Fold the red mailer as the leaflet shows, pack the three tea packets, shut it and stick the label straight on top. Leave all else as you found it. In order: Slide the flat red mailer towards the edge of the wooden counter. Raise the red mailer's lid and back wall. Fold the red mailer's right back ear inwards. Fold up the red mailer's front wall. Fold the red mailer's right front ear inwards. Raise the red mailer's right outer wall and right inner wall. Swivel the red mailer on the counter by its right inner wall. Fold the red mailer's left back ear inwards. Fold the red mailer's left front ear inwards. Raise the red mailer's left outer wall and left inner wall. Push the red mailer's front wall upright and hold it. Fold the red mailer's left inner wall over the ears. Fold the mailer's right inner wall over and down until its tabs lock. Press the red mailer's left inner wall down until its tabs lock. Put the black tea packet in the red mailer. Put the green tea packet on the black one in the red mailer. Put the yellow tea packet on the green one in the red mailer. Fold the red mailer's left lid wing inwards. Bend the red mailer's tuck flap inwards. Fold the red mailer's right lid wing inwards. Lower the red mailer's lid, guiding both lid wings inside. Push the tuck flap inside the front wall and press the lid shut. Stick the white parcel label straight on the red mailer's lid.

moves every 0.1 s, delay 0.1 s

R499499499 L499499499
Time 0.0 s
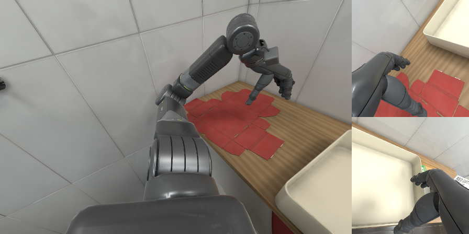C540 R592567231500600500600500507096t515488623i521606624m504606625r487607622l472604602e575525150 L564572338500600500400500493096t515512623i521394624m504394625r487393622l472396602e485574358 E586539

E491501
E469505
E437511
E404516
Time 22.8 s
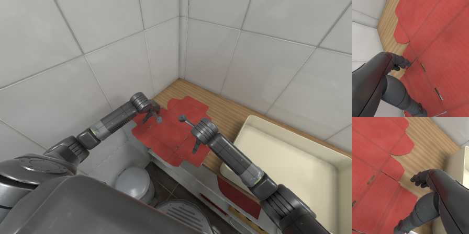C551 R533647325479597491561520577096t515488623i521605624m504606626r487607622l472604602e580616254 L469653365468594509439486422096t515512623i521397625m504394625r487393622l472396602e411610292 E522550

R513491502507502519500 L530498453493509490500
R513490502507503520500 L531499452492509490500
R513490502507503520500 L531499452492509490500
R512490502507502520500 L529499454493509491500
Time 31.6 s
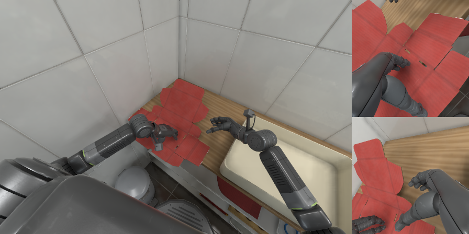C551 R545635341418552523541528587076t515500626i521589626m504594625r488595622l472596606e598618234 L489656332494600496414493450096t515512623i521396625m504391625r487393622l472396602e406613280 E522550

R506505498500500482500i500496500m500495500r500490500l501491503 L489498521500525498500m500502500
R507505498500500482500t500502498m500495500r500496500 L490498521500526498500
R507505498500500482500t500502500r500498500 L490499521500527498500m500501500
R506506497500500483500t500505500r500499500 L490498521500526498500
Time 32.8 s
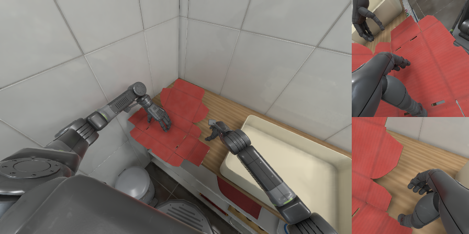C551 R543650340460589523550501587060t515509624i521584626m504584625r488585622l473587609e592619239 L476656358500600499414501552096t515512623i521396625m504393625r487393622l472396602e419602307 E522550

R471507510e476504514 L496513510501505500500
R477500496e485504503 L498515505
R481495480e493507492 L499513501
R480491477e493508491 L500512499
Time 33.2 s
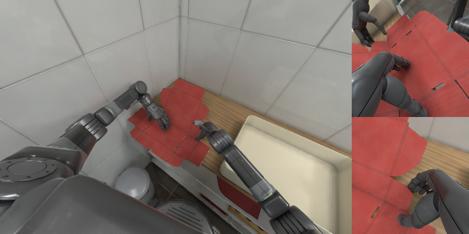C551 R531653340460588523550500587060t515509624i521585626m504584625r488585622l473587609e583622242 L475660362503600499419503558096t516513623i521396625m506391624r487393622l472396602e426600312 E522550

R476489484e489506498 Lm498503501
R471489494 L499512499t499499500i500498499m498503502
R468491502 Li500497499m497503502
R469496510i500498500
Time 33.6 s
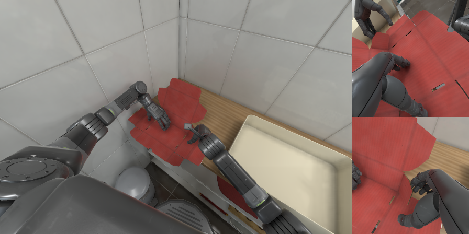C551 R521649336460588523550500586060t515509624i521585626m504584625r488585622l473587609e578624243 L475660363503600500419503558096t516514623i521397625m506392624r487393622l472396602e426600313 E522550

R471501516 Lt498498501m497504503
R476507522 Lm497504503
R482511524e486490521 Lt498497501i500501500
R491508517e498490517 Lm497505503
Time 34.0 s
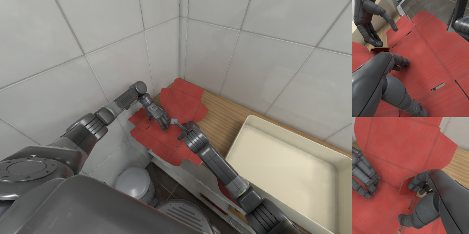C551 R509651344460589523550500587059t515509624i521583626m504584625r488585622l473587609e567622252 L475660363504600499419503558096t515513623i521394624m505392625r487393622l472396602e426600313 E522550

R500502505i501500500e506494508
R509495491i501501500e513500496
R516490482e519504487 Lm497506502
R523491480e523505483 Lm497507502
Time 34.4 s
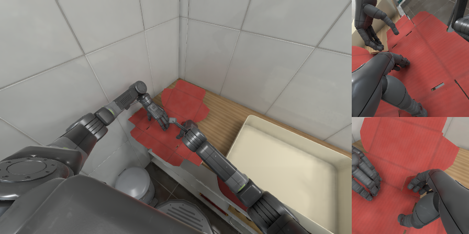C551 R511649341460588523550500587059t515509624i521583625m504584625r488585622l473587609e572621251 L475660363504600499419503558096t515512623i521395624m505392625r487393622l472396602e426600312 E522550

R527496483500500500500e525503483
R531501488e526501484
R530504493e524500486 Lm497507502
R520504498e515499491 Lt499497501
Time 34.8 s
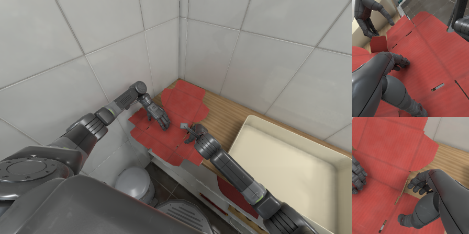C551 R522649335460588524550500586060t515509624i522584626m504584625r488585622l473587609e582622245 L475660363504600499419503559096t515513623i521395624m504392625r487393622l472396602e426600313 E522550

R508501501
hold
Lm496507502
R502498500 Lt499496501m496508502
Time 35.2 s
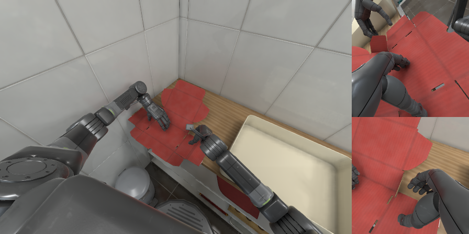C551 R524649335460588524550500587060t515509624i522584625m504584625r488585622l473587609e583622244 L475660363504600499419503559096t515513623i521395624m504393625r487393622l472396602e426600313 E522550

R507484491
R510469482501499499500
R502469478504497495500
R489478480507495490500 Lt499495501
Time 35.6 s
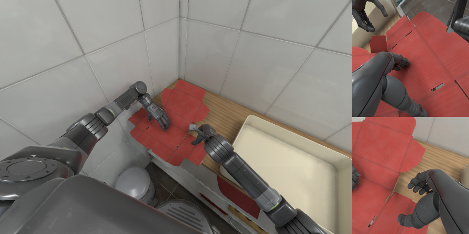C551 R526639329462589525549496587060t515509624i522584625m504584625r488585622l473587609e587621242 L475660363504600499419503559096t515513622i521395624m504393625r487393622l472396602e426600313 E522550

R474488482510492485500e492502504
R464495484512490482500e486502507 Lm497509503
R461498484514489481500e482503508 Lt499494502
R461499484514489481500e480504508 Lt499493502
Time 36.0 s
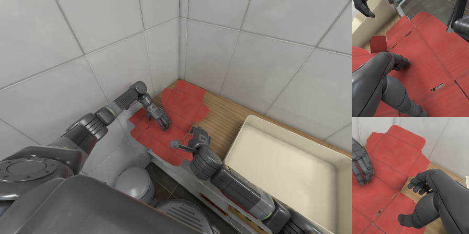C551 R516636322478591535535474590060t515509624i522584625m504584625r488585622l473587609e584622243 L475660363504600499419503559096t515513622i521395624m504392625r487393622l472396602e426600313 E522550

R462500484513490481500e479504508
R463502486513490482500e478502508 Lt500492502
R465510489511490485500e479502505 Lm497510503
R467518492509492489500e480503503 Lt500492502
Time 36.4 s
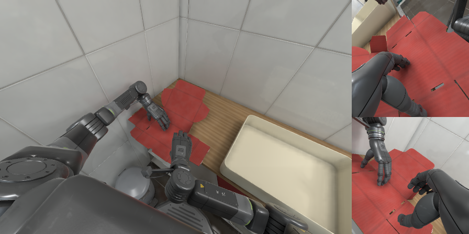C551 R498637315497585553508448585060t515509624i522584625m504584625r488585622l473587609e573624247 L475660363504600499419503559096t515513623i521395624m504392625r487393622l472396602e427600313 E522550

R469527496506494493500 Lt500492502m497511502
R471534499503494496500
R474539503502495499500 Lt500493501m498512502
R477539508501496500500e477508488 Lt500494501
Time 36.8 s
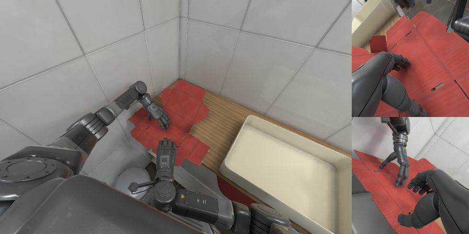C551 R485650315499581558497442581060t515509624i522584625m504584625r488585622l473587609e564626246 L475660363503600499419503559096t515513622i521395624m504392625r487393622l472396602e427600313 E522550

R486533515e477509484 Lt499495501m498512503
R494525521500499501500e483505490 Lt499495501
R503515526 Lm497513503
R507505526
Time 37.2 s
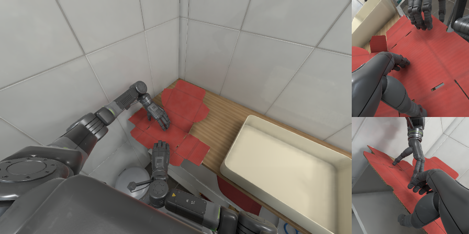C551 R481661321498581559496441581060t515509624i522584625m504584625r488585622l473587609e557628242 L475660363503600499419503559096t515512622i521395624m504392625r487393622l472396602e427600313 E522550

R506491517498503500500 Lm498514502
R503477506498506500500
R503470504497508501500t499503500e494495510
R506471508497510501500t499504500e495491519 Lm499514503
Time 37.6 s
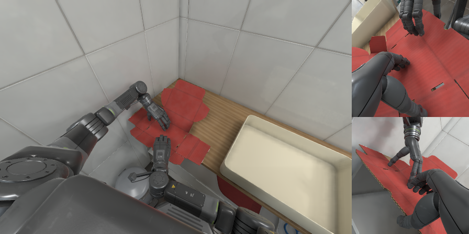C551 R483655326501582557502443582063t516505624i522584625m504584625r488585622l473587609e555626246 L475660363503600500419503559096t515513622i521395624m503392625r487393622l472396602e427600313 E522550

R510473513496512500500t498506500e494487523
R513476516494512500500e493486523 Lm499515503
R516480520493512501500t499508500e495484524
R517486522493512502500e496483524 Lm500515503
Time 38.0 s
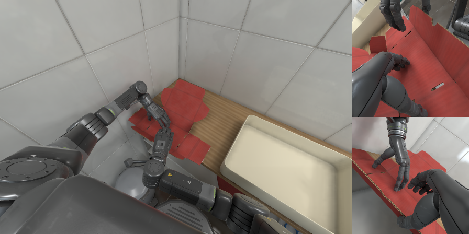C551 R488646331510586550516449585064t515505624i522584625m504584625r488585622l473587609e553621255 L475660363504600500419503558096t516512623i521395624m502392625r487393622l472396602e427600313 E522550

R518493524492512502500t499510500e497482524
R519498525492511502500t499511500e498482522 Lm501516502
R520504525493511502500t500512500e499483520 Lm502516502
R520508523494510502500e498485517
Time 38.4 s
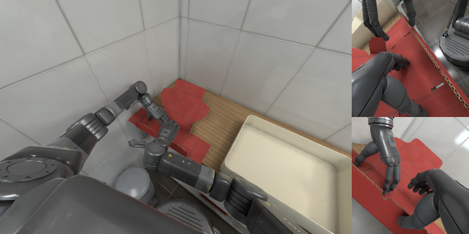C551 R495646340514591539531459586062t514506624i522584625m504584625r488585622l473587609e552613264 L475660363504600500419503558096t516512623i521395624m502393625r487393622l472396602e427600313 E522550

R514507516496506501500t500511500e499490510
R505502506t500511500 Lm502516503
R495496492503496499500 Lt498495501
R486492480506490498500
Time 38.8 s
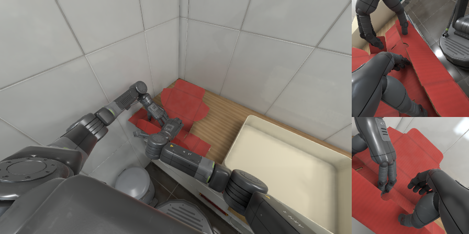C551 R497647343515592535536462585057t515512624i522584625m504584625r488585622l473587609e551611266 L475660363504600500419503558096t516512623i521395624m503393625r487393622l472396602e426600312 E522550

R481495474508487497500
R480501473509487497500t501502500e506513487 Lt497495500
R481509474509487498500t501500500e504518479 Lm502517502
R483513476507487499500t501498500e503520474
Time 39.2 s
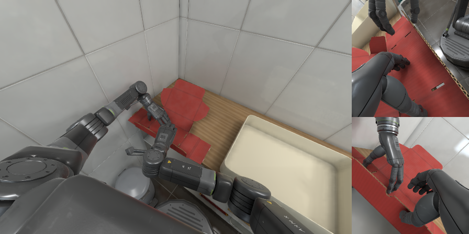C551 R488646331510586550517449584052t515516624i522584625m504584625r488585622l473587609e554617260 L475660363504600500418503558096t516513622i521395624m503393625r487393622l472396602e426600312 E522550

R490509485504491499500t500494500e502513482 Lt497494501
R496504495t500494500
Rt500495500 Lm503517502
Lt497494502m503517503
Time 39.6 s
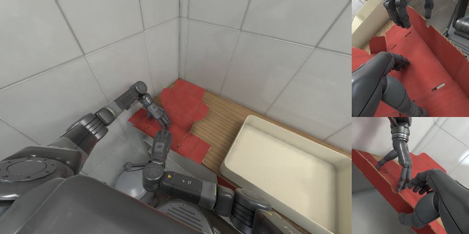C551 R484648328507584554509446583058t515511624i522584625m504584625r488585622l473587609e555620256 L476660363504600500418503558096t516513622i521395624m503394625r487393622l472396602e426600313 E522550

R501500501
Rt500499500
Lt496494501
hold
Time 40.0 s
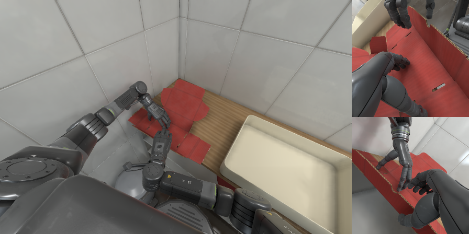C551 R484648328506584554509446584059t515510624i522584625m504584625r488585622l473587609e555620256 L476660363504600500418503557096t516512623i521395624m504394625r487393622l472396602e426601312 E522550

Lt496495500
Lm502516502
hold
Lt494494501
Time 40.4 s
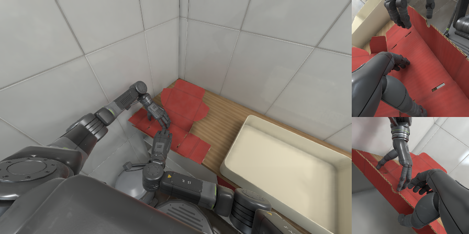C551 R485648328507584554509446584059t515510624i522584625m504584625r488585622l473587609e555620256 L476660363504600500418503557096t515512622i521395624m504393625r487393622l472396602e426600312 E522550

Lt495494501
Lt496494501
hold
hold
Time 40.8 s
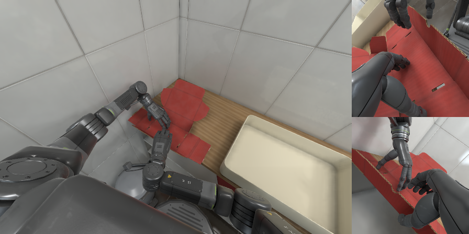C551 R485648328507584554509446584059t515510624i522584625m504584625r488585622l473587609e555620256 L476660363504600500418503557096t515512622i521395624m504394625r487393622l472396602e426601312 E522550

hold
Re498504495
Re496507490
hold
